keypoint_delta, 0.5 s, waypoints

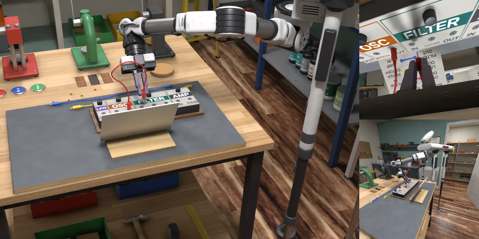R -106 798 1369, 21 69 -69, 96 -1 28, 10. Base. Camera 909, 1 55 83, 100 -2 0

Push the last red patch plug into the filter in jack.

R483516504524488494504488490 B500500500
